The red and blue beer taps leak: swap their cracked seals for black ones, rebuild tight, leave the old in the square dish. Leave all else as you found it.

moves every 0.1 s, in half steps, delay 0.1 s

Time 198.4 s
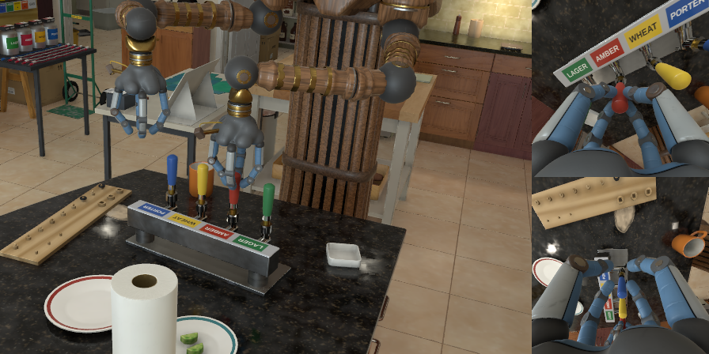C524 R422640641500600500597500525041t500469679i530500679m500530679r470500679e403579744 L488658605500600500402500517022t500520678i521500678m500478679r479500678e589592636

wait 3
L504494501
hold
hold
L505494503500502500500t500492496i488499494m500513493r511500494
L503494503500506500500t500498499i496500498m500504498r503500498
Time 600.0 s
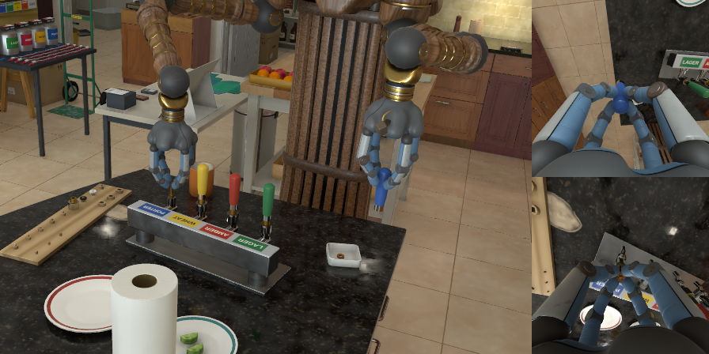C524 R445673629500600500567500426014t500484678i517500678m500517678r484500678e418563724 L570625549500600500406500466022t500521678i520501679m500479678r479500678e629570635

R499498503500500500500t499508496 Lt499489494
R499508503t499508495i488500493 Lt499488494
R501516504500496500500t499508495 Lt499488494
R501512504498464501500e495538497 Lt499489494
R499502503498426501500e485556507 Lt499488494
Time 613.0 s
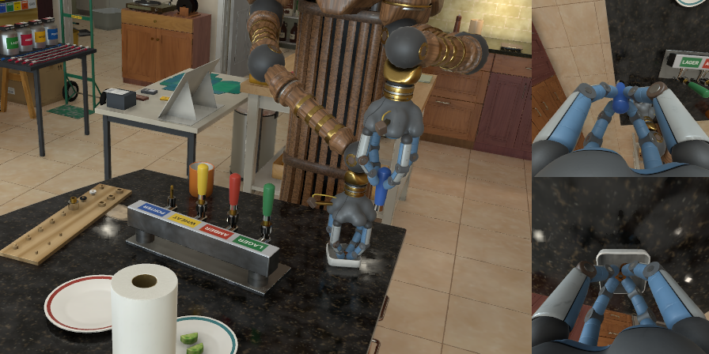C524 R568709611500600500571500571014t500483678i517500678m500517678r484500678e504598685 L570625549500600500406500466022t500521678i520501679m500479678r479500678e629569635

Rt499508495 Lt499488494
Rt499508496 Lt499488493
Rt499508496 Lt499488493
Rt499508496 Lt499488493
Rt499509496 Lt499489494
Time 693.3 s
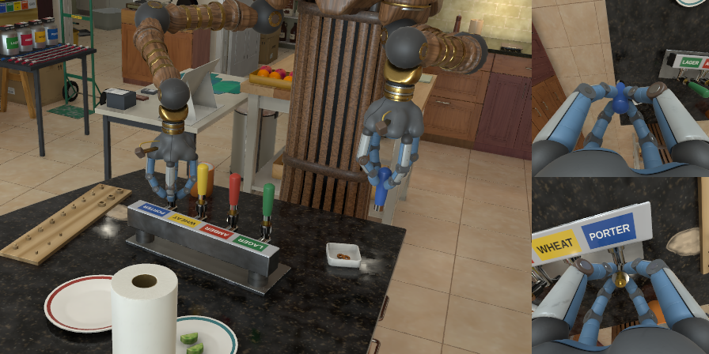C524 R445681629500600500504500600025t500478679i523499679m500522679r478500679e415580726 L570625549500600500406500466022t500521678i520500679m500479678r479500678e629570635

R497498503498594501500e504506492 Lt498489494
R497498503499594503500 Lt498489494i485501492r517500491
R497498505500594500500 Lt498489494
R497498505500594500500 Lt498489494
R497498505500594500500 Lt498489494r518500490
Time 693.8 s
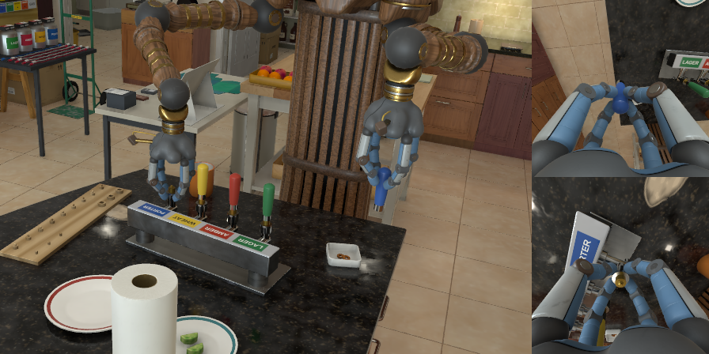C524 R445681629500600500581500559025t500478679i523499679m500522679r478500679e415579726 L570625549500600500406500466022t500521678i520500679m500479678r479500678e629569635

R497498505500594500500 Lt498489494
R497498505500594500500 Lt498489494
R497498505501594502500 Lt498489494r517500491
R499498504501594502500 Lt498489494
R499498504500594500500 Lt498489494
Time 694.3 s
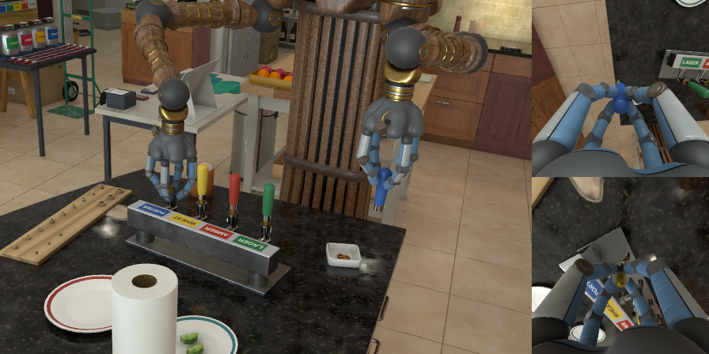C524 R445681629500600500596500473025t500478679i523500679m500523679r478500679e415577725 L570625549500600500406500466022t500521678i520500679m500479678r479500678e629569635

R499498504500590500500e519468481 Lt498489494r518500490
R499498504500560500500e522460478 Lt498489494
R499498504500524500500 Lt498489494
Lt498489494r517500491
Lt498489494
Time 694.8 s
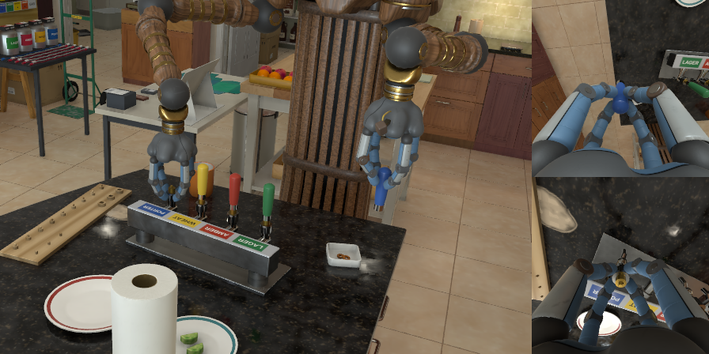C524 R445681629500600500568500427025t500478679i523499679m501522679r479501679e418570723 L570625549500600500406500466022t500521678i520500679m500479678r479500678e629569635

Rt500510495i484501492m500484492r517500491 Lt498489494
R499498504500496500500t500504498i493500497m500493497r507500497 Lt498489494r518500490
R499498504500494500500t500499500i501500500m500501500r499500500 Lt498489494
R499498504500492500500t500499500r499500500 Lt498489494
R499498504500486500500t500498500i502500500m500501500r499500500 Lt498489494r517500491
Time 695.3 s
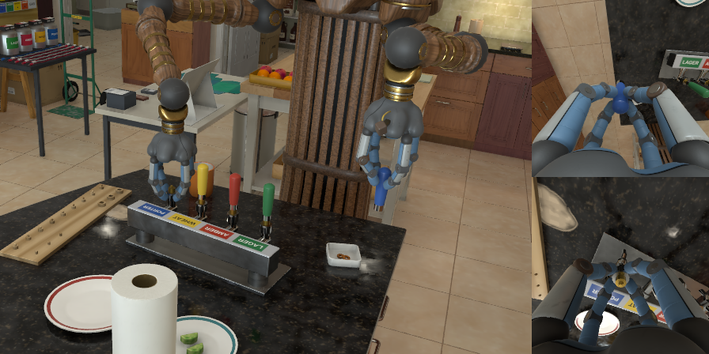C524 R445681629500600500570500429028t500477679i524500679m500524680r477500680e418570723 L570625549500600500406500466022t500521678i520500679m500479678r479500678e629569635

R499500503500472500500t500498499i502500499m500502499r498500499 Lt498489494
R499500503500456500500t500496499i504499499m501504499r495500499 Lt498489494
R501498504500436500500t500496500i504500500m501505499r494500499e496544499 Lt498489494r518500490
R501498504500418500500m500503500r496500500 Lt498489494
R497500505500410500500i501500500 Lt498489494
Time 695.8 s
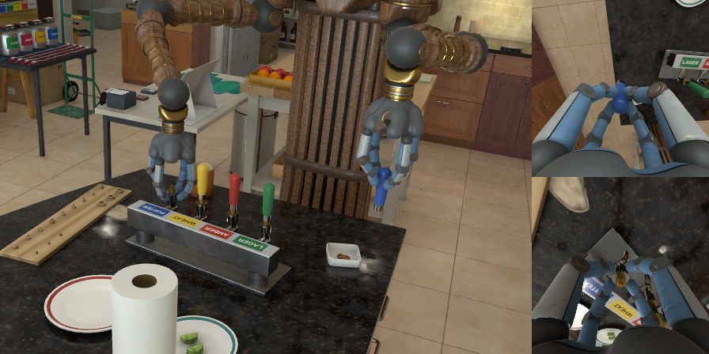C524 R445681629500600500594500465037t500472678i528500679m501529679r472500679e416574724 L570625549500600500406500466022t500521678i520500679m500479678r479500678e629569635

R499498503500406500500 Lt498489494r517500491
R501496502500406500500 Lt498489494
R501498502500406500500 Lt498489494
R501498502500406500500 Lt498489494r518500490
R501498504498406501500 Lt498489494
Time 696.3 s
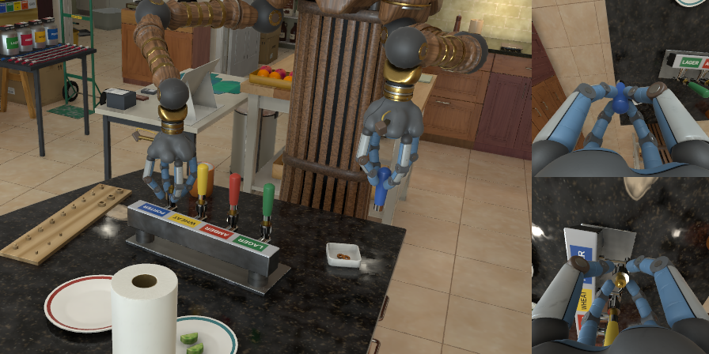C524 R445681629500600500586500551038t500472679i529500678m500529679r471500679e416577725 L570625549500600500406500466022t500521678i520500679m500479678r479500678e629569635

R499498504498406501500 Lt498489494
R499498504500406500500 Lt498489494r517500491
R501498502500406500500 Lt498489494
R501498502500408500500 Lt498489494
R499498503500408500500 Lt498489494r518500490
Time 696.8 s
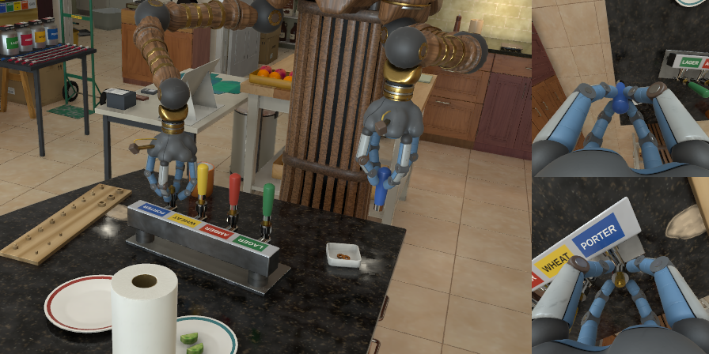C524 R445681629500600500513500599038t500472679i529500678m500529679r471500679e415579725 L570625549500600500406500466022t500521678i520500679m500479678r479500678e629569635

R499498504500406500500 Lt498489494
R499498504500406500500 Lt498489494
R499498503500406500500 Lt498489494r517500491
R499498503500406500500 Lt498489494
R501498502500406500500 Lt498489494
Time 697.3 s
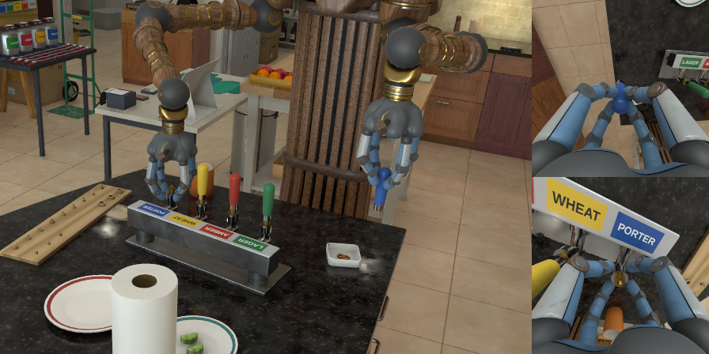C524 R445681629500600500430500571038t500472679i529500678m500529679r471500679e415580726 L570625549500600500406500466022t500521678i520500679m500479678r479500678e629569635

R501498504500406500500 Lt498489494r518500490
R499500504500408500500 Lt498489494m500517491
R499500504500408500500 Lt498489494
R499498503502406499500 Lt498489494r517500491
R499498503502406499500 Lt498489494
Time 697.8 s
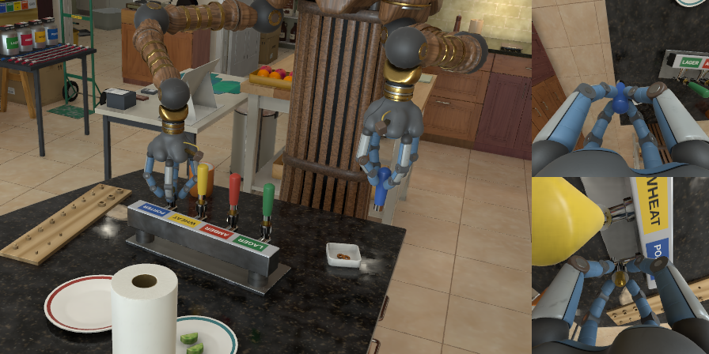C524 R445681629500600500401500490038t500472679i529500678m500529679r471500679e414581726 L570625549500600500406500466022t500521678i520500679m500479678r479500678e629569635

R501498502500406500500 Lt498489494m499517491r518500490
R501498502500406500500 Lt498489494
R499498504500406500500 Lt498489494
R499498504500406500500 Lt498489494
R499498503500406500500 Lt498489494
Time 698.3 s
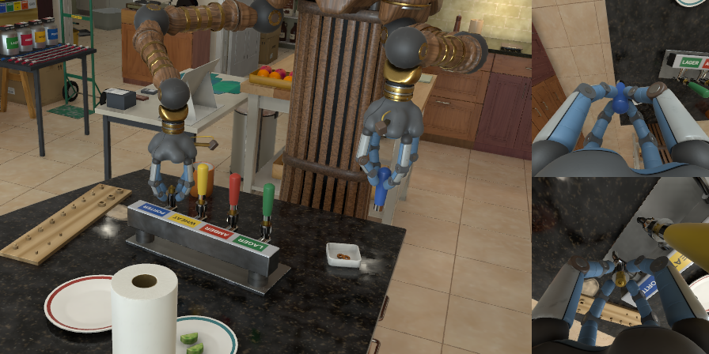C524 R445681629500600500447500415038t500472679i529500678m500529679r471500679e414582726 L570625549500600500406500466022t500521678i520500679m500479678r479500678e629569635

R501498502500408500500 Lt498489494
R501498502500412500500 Lt498489494r517500491
R501498502500442500500 Lt498489494
Lt498489494
R501498504500498500500 Lt498489494r518500490
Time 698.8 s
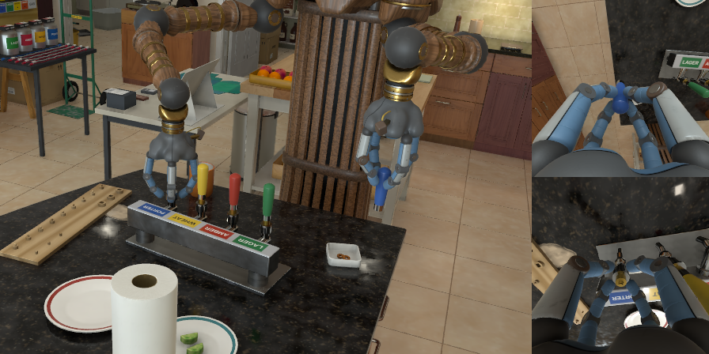C524 R445681629500600500515500401038t500472679i529500678m500529679r471500679e414583727 L570625549500600500406500466022t500521678i520500679m500479678r479500678e629569635

Lt498489494
Rt500502500i499500500m500498500r503500500 Lt498489494
R499498503500504500500t500505500i496500500m500495500r505500500 Lt498489494r517500491
R499498503500506500500m500495500r506500500 Lt498489494
R499498503500508500500t500505500i496500500m500495500r506500500 Lt498489494
R499498504500514500500t500505500i496500500m500494500r506500500 Lt498489494r518500490
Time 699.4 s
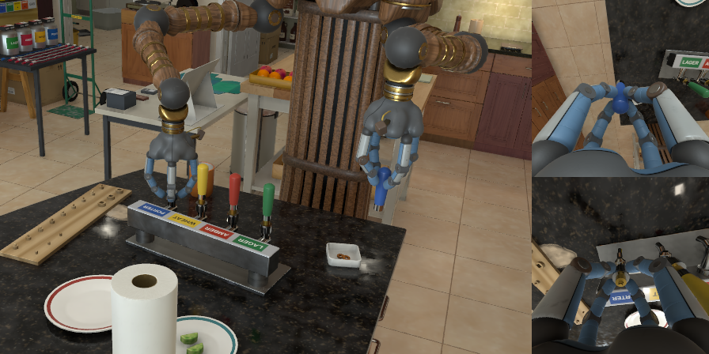C524 R445681629500600500512500401031t500475679i526500679m500526679r475500679e414583726 L570625549500600500406500466022t500521678i520500679m500479678r479500678e629569635

R499498504500528500500t500499500i500501500m500499500r503500500 Lt498489494
R501500502500546500500t500504498i494501497m500493496r507500496 Lt498489494
R501500502500568500500t500509495i487500493m499486492r514499492e506514494 Lt498489494r517500491
R501500504498584501500t500513493i482500490m499481489r518499489 Lt498489494
R501498504498592501500m500483490 Lt498489494
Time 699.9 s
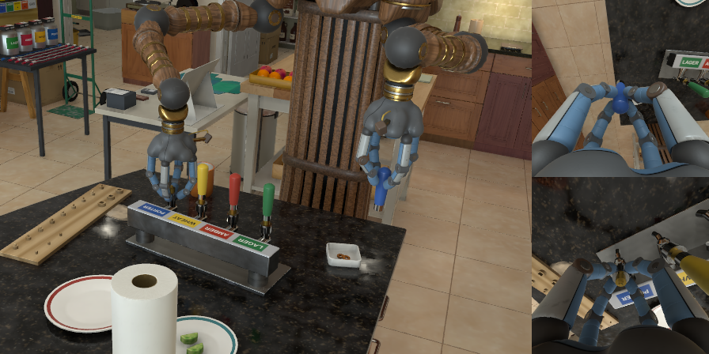C524 R445681629500600500476500403027t500477679i525499678m500523679r478500679e414583726 L570625549500600500406500466022t500521678i520500679m500479678r479500678e629569635

R499498503500594500500i484501492m500483491 Lt498489494r518500490
R499498503499594498500r517500491 Lt498489494
R499496503498594501500 Lt498489494
R499498503498594501500 Lt498489494r517500491
R499498503498594501500 Lt498489494
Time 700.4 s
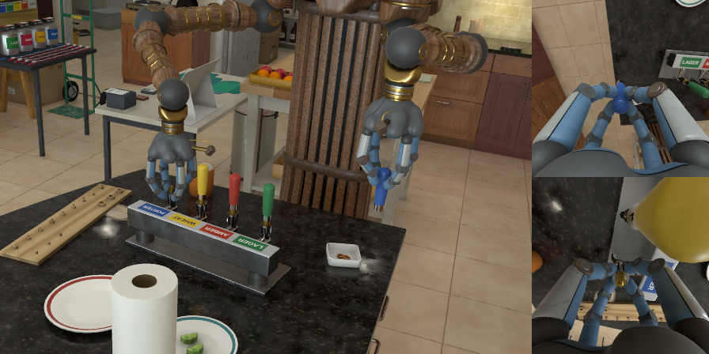C524 R445681629500600500409500458025t500478678i524500678m500523678r479500679e414583726 L570625549500600500406500466022t500521678i520500679m500479678r479500678e629569635

R498498501500594500500 Lt498489494
R498498501500594500500 Lt498489494r518500490
R499498503498594501500 Lt498489494
R499498503498594501500 Lt498489494
R497498503500594500500 Lt498489494r517500491
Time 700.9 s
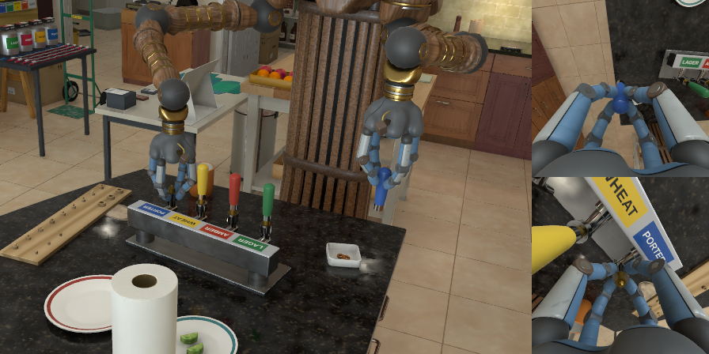C524 R445681629500600500411500545025t500478678i524500678m500523678r478500679e415582726 L570625549500600500406500466022t500521678i520500679m500479678r479500678e629569635

R497498503500594500500 Lt498489494
R497498503501594502500i485499492m501484491 Lt498489494
R497498503499594503500 Lt498489494
R497498503498594501500 Lt498489494i485500492
R497498503500594500500 Lt498489494
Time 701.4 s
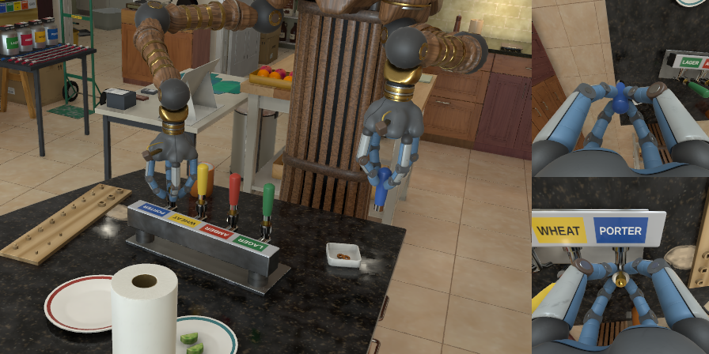C524 R445681629500600500480500598025t500478678i524500678m500523678r478500679e415580726 L570625549500600500406500466022t500521678i520500679m500479678r479500678e629569635

R497498503500594500500 Lt498489494
R497498503501594502500 Lt498489494
R497498505501594502500 Lt498489494
R497498505500594500500 Lt498489494
R497498505500594500500 Lt498489494
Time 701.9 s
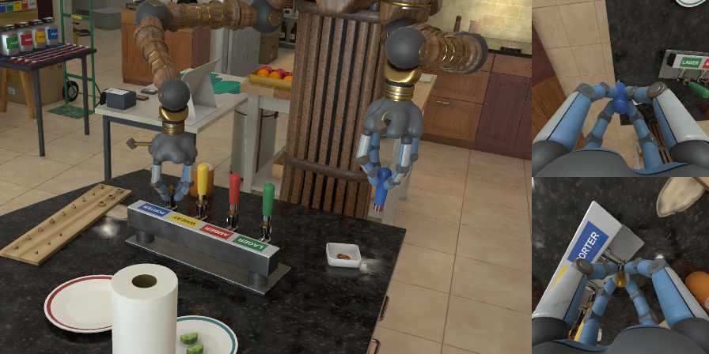C524 R445682629500600500565500576026t500478678i524500678m500523678r479500679e415578725 L570625549500600500406500466022t500521678i520500679m500479678r479500678e629569635

R497498505500594500500 Lt498489494
R497498505500594500500 Lt498489494
R497498505500594500500 Lt498489494
R497498505500594500500 Lt498489494
R499498504500594500500e517476482 Lt498489494
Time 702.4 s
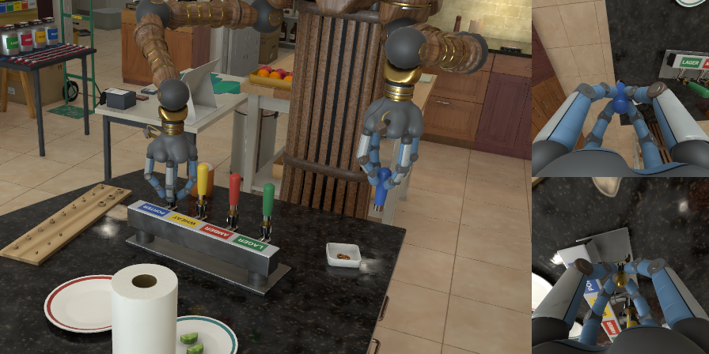C524 R445682629500600500600500496026t500478678i524500678m500523678r479500679e416576725 L570625549500600500406500466022t500521678i520500679m500479678r479500678e629569635

R499498504500594500500e524462476 Lt498489494
R499498504500586500500 Lt499489494
R499498504500554500500 Lt499489494
Lt499489494
Lt499489494
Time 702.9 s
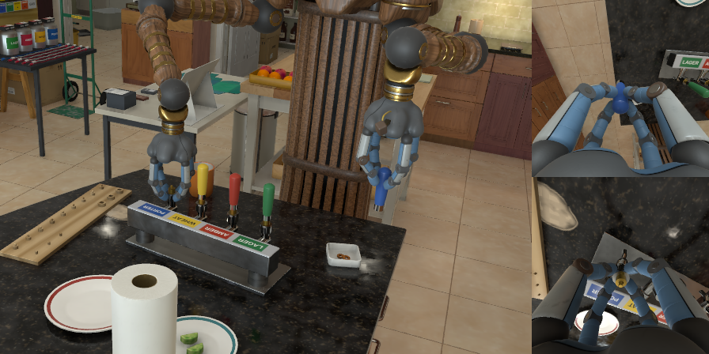C524 R445682629500600499569500427026t500478678i524500678m500523678r479500679e418569723 L570625549500600500406500466022t500521678i520500679m500479678r479500678e629570635

Lt499489494
Rt500508496i488499494m501487494r513500493 Lt499489494
R499498504500496500500t500503499i496500498m500496498r505500498 Lt499489494
R499498504500494500500t500499500i501500500m500501500r499500500 Lt499489494
R499498504500490500500t500499500i501500500m500501500r499500500 Lt499489494
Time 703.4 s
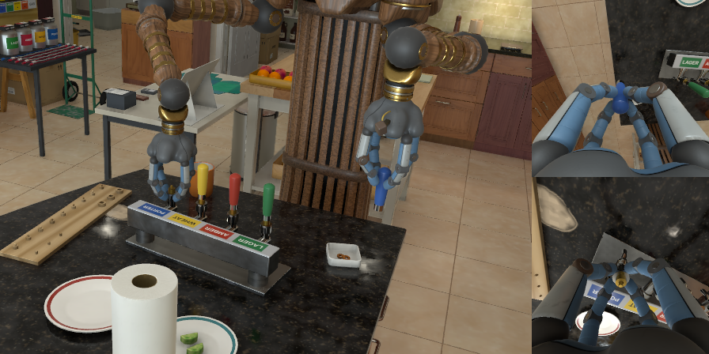C524 R445682629500600500569500428027t500477679i524500678m500524679r478500679e418569723 L570625549500600500406500466022t500521678i520500679m500479678r479500678e629570635

R499500504500484500500t500498500i502499500m500501500r498500500 Lt499489494
R501500504500470500500t500498500i502499500m501502500r498500500 Lt499489494
R501498504500452500500t500497500i503500500m501503500r497500500 Lt499489494
R501498502500432500500i501500500m501503500e491552505 Lt499489494
R501498502500416500500t500498500m500501500r498500500e486574509 Lt499489494
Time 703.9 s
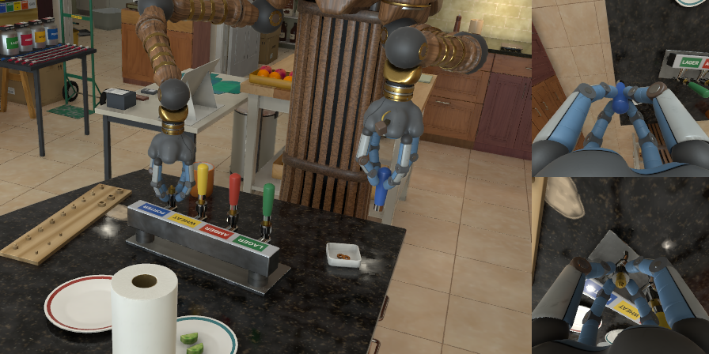C524 R445681629500600500588500453034t500474679i527500678m500527679r474500679e418570723 L570625549500600500406500466022t500521678i520500679m500479678r479500678e629570635

R497500505502408499500r497500500 Lt499489494
R497498503500406500500t500498500i501500501 Lt499489494
R501500502500406500500m500501500 Lt499489494
R501498502500406500500 Lt499489494
R501498504500406500500 Lt499489494
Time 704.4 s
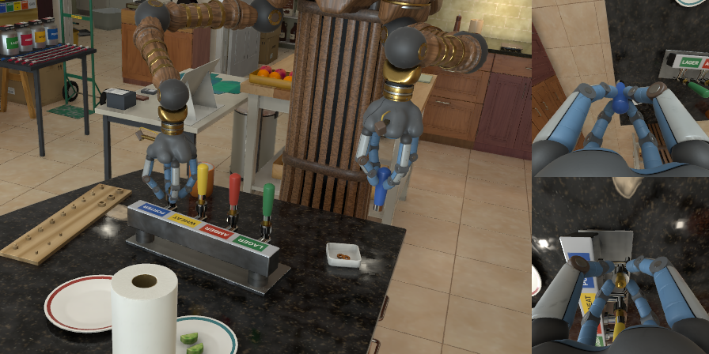C524 R445682629500600500592500538037t500471679i529500679m500528679r471500679e415579725 L570625549500600500406500466022t500521678i520500679m500479678r479500678e629569635

R499498504500406500500 Lt499489494
R499498503500406500500 Lt499489494
R499498503500408500500 Lt499489494
R501498504499408498500 Lt499489494
R501498504499406498500 Lt499489494
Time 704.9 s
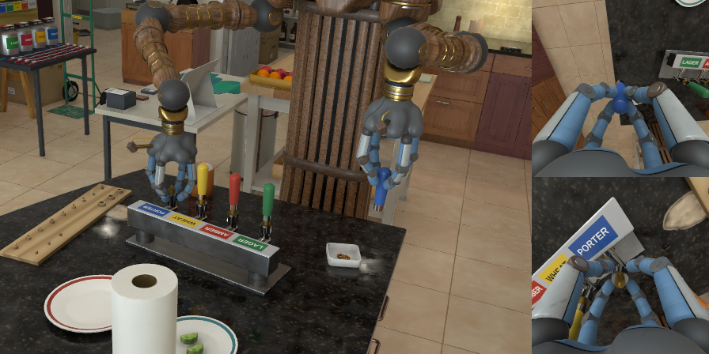C524 R445682629500600500527500596038t500471679i529500679m500529679r471500679e415580725 L570625549500600500406500466022t500521678i520500679m500479678r479500678e629569635

R499498503500406500500 Lt499489494i485501493
R499498503500406500500 Lt499489494
R501498502500406500500 Lt499489494
R499498504500406500500 Lt499488494i485501492
R499498504500406500500 Lt499488494
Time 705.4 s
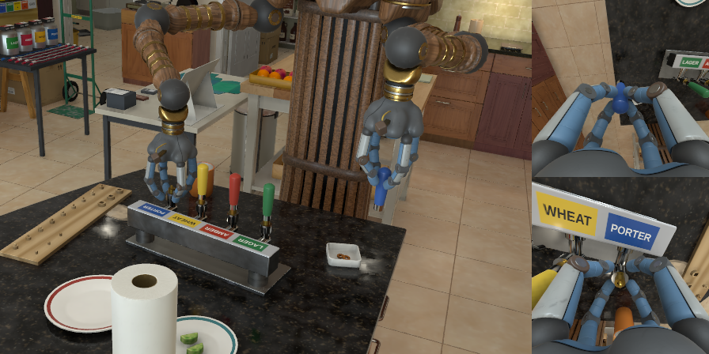C524 R445682629500600500441499581038t500471679i529500679m500529679r471500679e415581726 L570625549500600500406500466022t500521678i520500679m500479678r479500678e629569635

R499498503499408498500 Lt499488494
R499498503499408498500 Lt499488494
R499498503500406500500 Lt499488494
R501498504500406500500 Lt499488494
R501498504500406500500 Lt499488494
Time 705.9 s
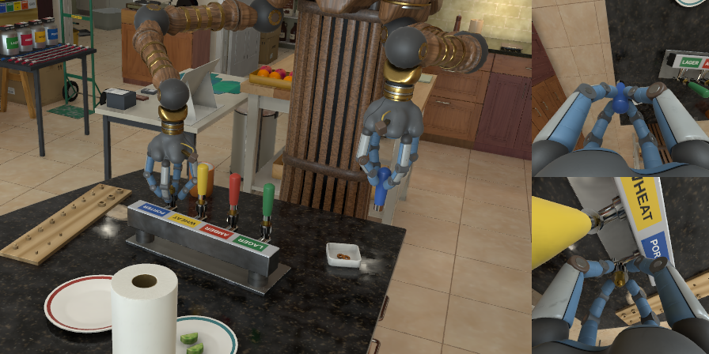C524 R445681629500600500400500504038t500471679i529500679m500529679r471500679e414582726 L570625549500600500406500466022t500521678i520500679m500479678r479500678e629569635

R499498503500406500500 Lt499488493
R499498503500406500500 Lt499488493
R501498502500406500500 Lt499488493
R501498502500406500500e506518494 Lt499489494
R501498504500408500500 Lt499489494
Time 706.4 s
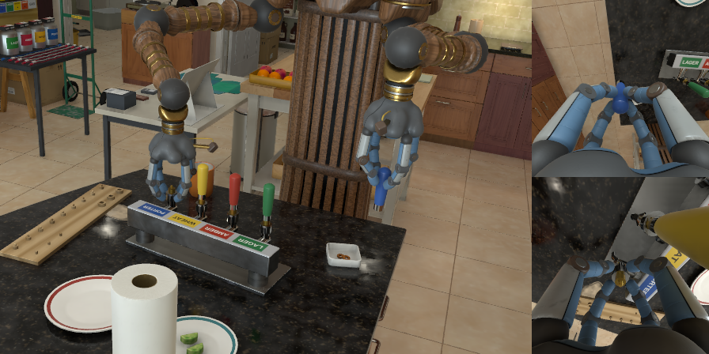C524 R445681629500600500435500424038t500471679i529500679m500529679r471500679e414583726 L570625549500600500406500466022t500521678i520500679m500479678r479500678e629569635

R499500504500408500500 Lt499488494
R499498503500406500500 Lt499488494
R499498503500414500500 Lt499488494
R499498504500450500500 Lt499488493
R501498504 Lt499488493
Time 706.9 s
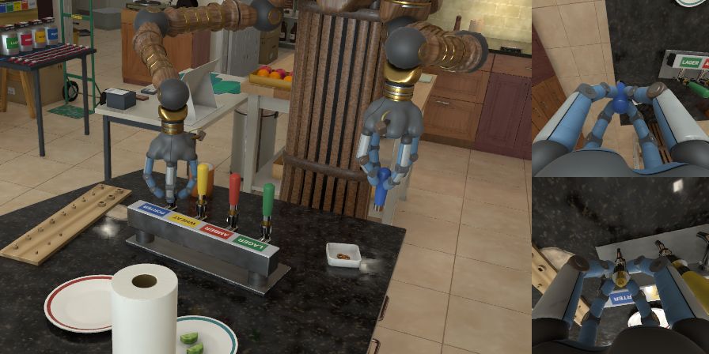C524 R445681629500600500513500401038t500471679i529500679m500529679r471500679e414584727 L570625549500600500406500466022t500521678i520500679m500479678r479500678e630569635

Lt499488493
Lt499488494
Rt500503500i496500500m500496500r504500500 Lt499488494
R499498503500504500500t500504500i494500500m500495500r506500500 Lt499488494
R499498503500506500500t500504500m500495500 Lt499488493
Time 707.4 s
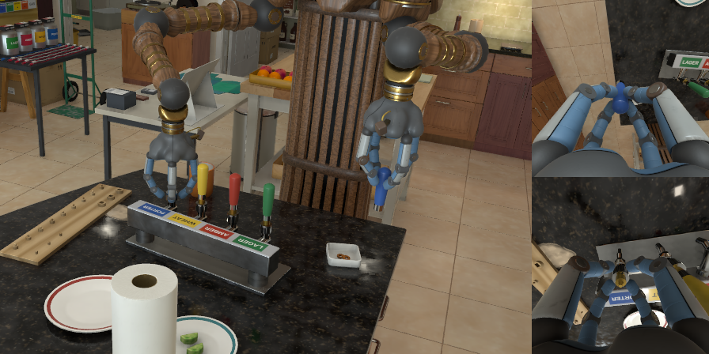C524 R445681629500600500514500401035t500473679i527500679m500527679r473500679e414584727 L570625549500600500406500466022t500521678i520500679m500479678r479500678e630569635

R499498503500510500500t500505500i494500499m500494499r506500499 Lt499488493
R499498504500516500500t500504500i499500499m500494499r506500499 Lt499488493
R499500504500532500500t500502499i494501497m500496498r505500498 Lt499488494
R499500503500550500500t500505496i488501494m499490494r511499494 Lt499488494
R501500502500570500500t500508495i483501492m499486492r514499492 Lt499488494
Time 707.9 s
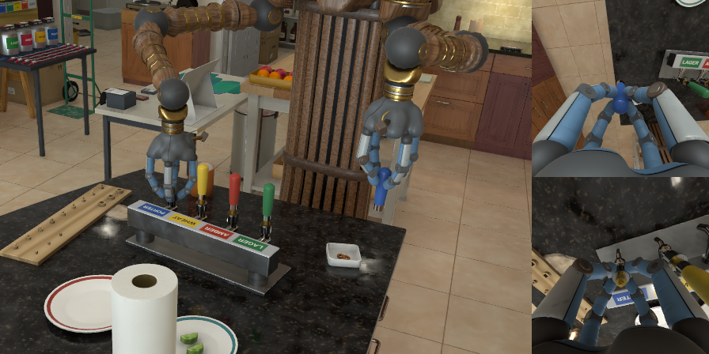C524 R445681629500600500493500400028t500476679i525499679m501524679r477501680e414584727 L570625549500600500406500466022t500521678i520500679m500479678r479500678e630569635

R501498504500586500500t500510495i481501491m499484492r516499491 Lt499488493
R499498504500594500500t500511495i480502490m499483492r517500491 Lt499488493
R499498503498594501500i481502490 Lt499488493
R499498503498594501500m499484491 Lt499488494
R499498503500594500500r517499490 Lt499488494
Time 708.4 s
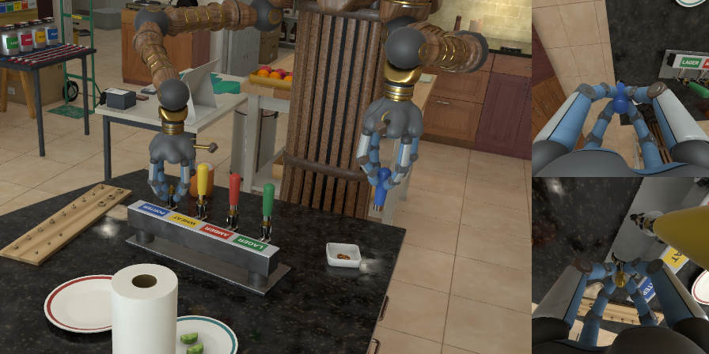C524 R445682629500600500422500438026t500477678i523499679m501522678r478500679e414584727 L570625549500600500406500466022t500521678i520500679m500479678r479500678e630569635

R499498503500594500500 Lt499488494
R499498503500594500500 Lt499488494
R499498503498594501500 Lt499488493
R499498503498594501500 Lt499488493
R499498503500594500500 Lt499488493
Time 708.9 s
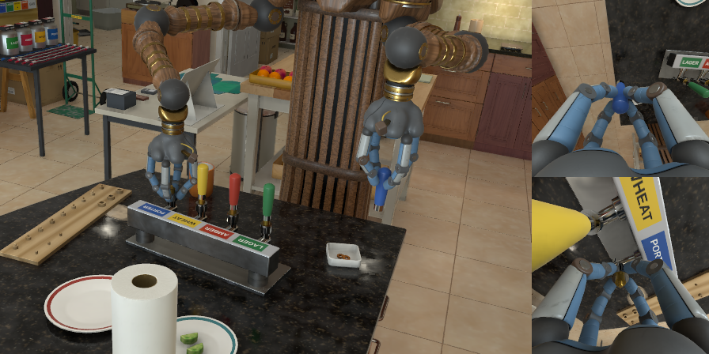C524 R445682629500600500403500523026t500477678i523499679m500522678r478500679e414583726 L570625549500600500406500466022t500521678i520500679m500479678r479500678e629569635

R499498503500594500500 Lt499488494
R499498503501594502500 Lt499488494
R499498503501594502500 Lt499488494
R499498503498594501500e506510492 Lt499488493
R497498503498594501500 Lt499488493
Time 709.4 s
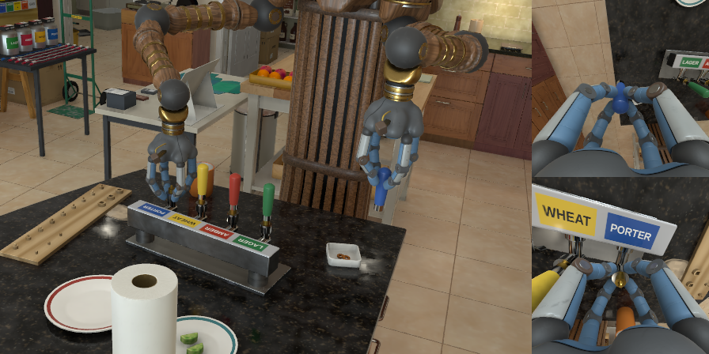C524 R445682629500600500458500591026t500477678i523499679m500523678r478500679e415582726 L570625549500600500406500466022t500521678i520500679m500479678r479500678e629569635

R497498503500594500500 Lt499488493i484500491
R497498503500594500500 Lt499488493
R497498503500594500500 Lt499488493
R497498505501594502500 Lt499489494r516500492
R497498505501594502500 Lt499489494
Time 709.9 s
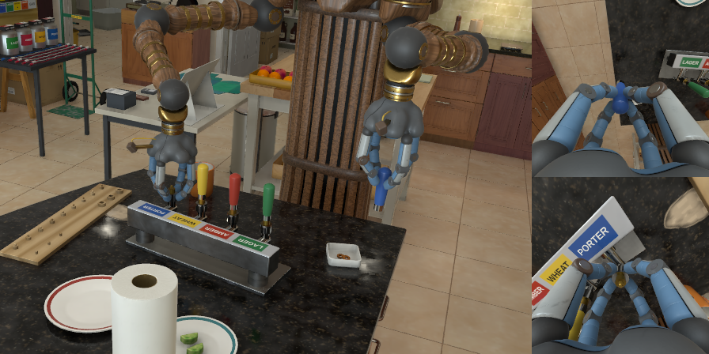C524 R445682629500600500546500589026t500478678i523499679m500523678r478500679e415582726 L570625549500600500406500466022t500520678i520500679m500479679r478500678e629569635

R499498504500594500500 Lt499489494i485501492r517500491
R499498504500594500500 Lt499489494
R497500505500594500500 Lt499489494
R497500505500594500500 Lt498489494
R499498504500594500500 Lt498489494
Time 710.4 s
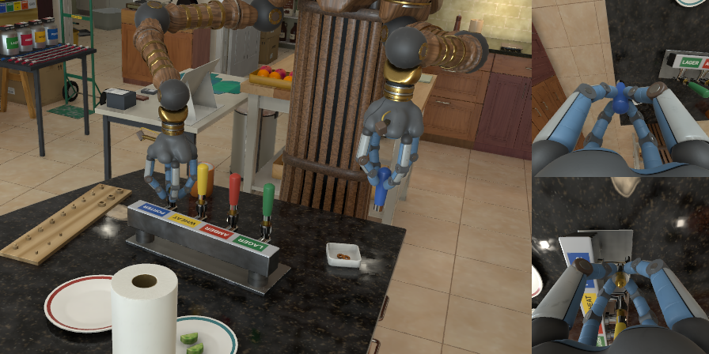C524 R445682629500600500598500519026t500478678i523499679m500523678r478500678e415580726 L570625549500600500406500466022t500521678i520500679m500479678r478500678e630569635

R499500504500594500500i482502491r518498491 Lt498489494
R499500504500592500500e506508492 Lt498489494
R499500504500592500500 Lt498489494
R499500504500582500500 Lt498489494
R499500504500546500500 Lt498489494
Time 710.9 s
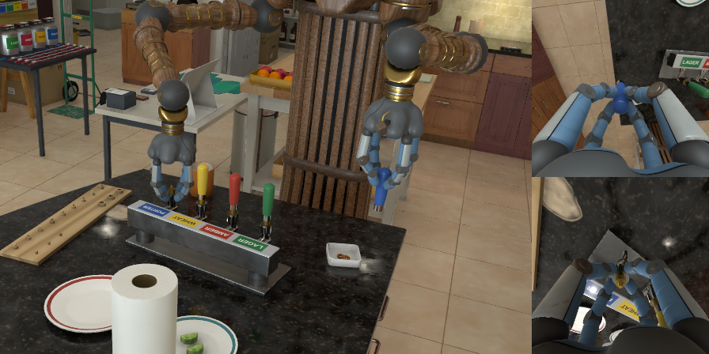C524 R445682629500600500577500436026t500478678i523500679m500523678r478500679e415579725 L570625549500600500406500466022t500521678i520500679m500479678r478500678e629570635

R499500504500514500500 Lt498489494
Lt498489494
Lt498489494
R499500503500498500500t500507496i488502494m500489495r512498494 Lt498489494
R499500503500496500500t500502499i497500499m500497499r503500499 Lt498489494r518500490
R499500504500492500500t500499500i501500500m500501500r499500500 Lt498489494m500517491
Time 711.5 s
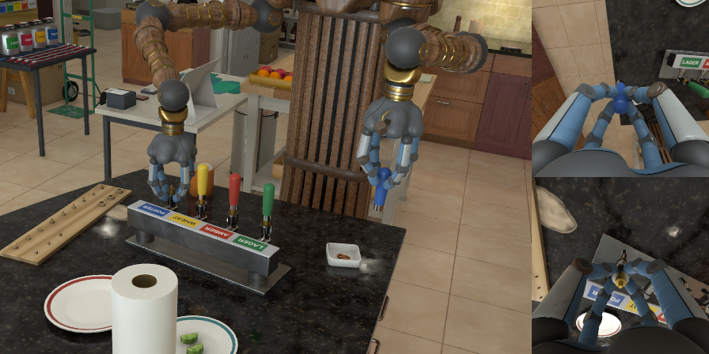C524 R445682629500600500568500427026t500477678i523500679m500523678r478500679e415579725 L570625549500600500406500466022t500521678i520500679m500479678r478500678e629569635

R499500504500488500500t500499500i501500500m500501500r498500500 Lt498489494
R499500503500482500500t500498500i502500500m500501500r498500500 Lt498489494r517500491
R499500503500466500500t500497500i502500500m500502500r498500500 Lt498489494
R501498504500448500500t500497500i503500500m501503500r497500500 Lt498489494
R501498504500428500500m501503499 Lt498489494
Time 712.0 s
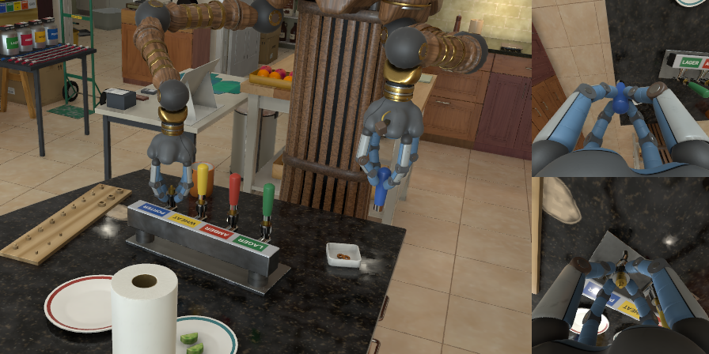C524 R445682629500600500582500443033t500474678i526500679m500526679r475500679e415579725 L570625549500600500406500466022t500521678i520500679m500479678r478500678e629569635

R501498504500414500500m500501500r497500500 Lt498489494
R499498503500410500500t500499500m500501500 Lt498489494
R499498503500408500500 Lt498489494
R499498503499408498500 Lt498489494
R501498504499410498500i500500499 Lt498489494
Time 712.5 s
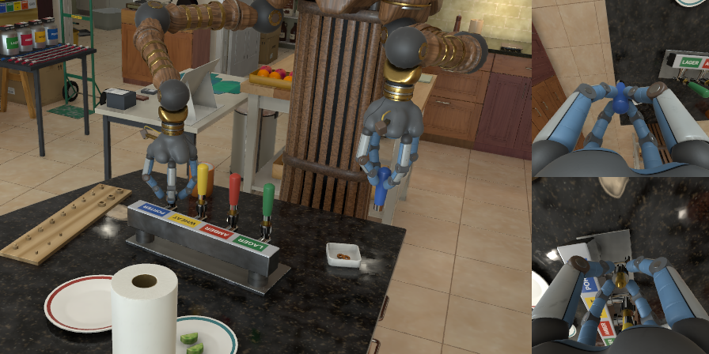C524 R445682629500600501597500523037t500472678i528500680m500528679r471500679e415580725 L570625549500600500406500466022t500521678i520500679m500479678r478500678e629569635

R501498504500410500500 Lt498489494
R499498503500408500500t500499501 Lt498489494
R499498503500408500500i501500500 Lt498489494
R499498503498410501500 Lt498489494
R501498504500410500500 Lt498489494
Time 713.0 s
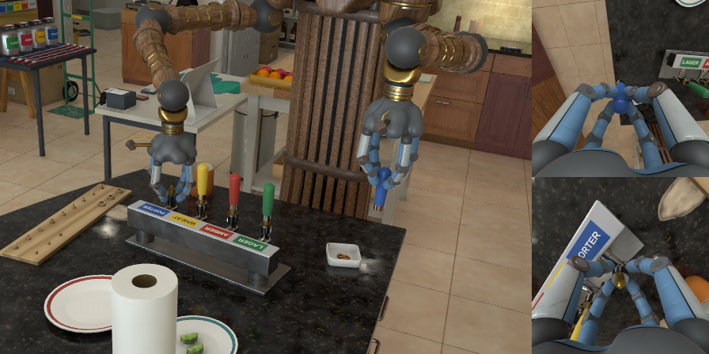C524 R445682629500600501545500589038t500471679i528500679m500528679r471500679e415581726 L570625549500600500406500466022t500521678i520500679m500479678r478500678e629569635

R499498504500408500500 Lt498489494
R499498503499408498500 Lt498489494
R499498503499410498500 Lt498489494
R501498504500410500500 Lt498489494
R501498504500410500500 Lt498489494
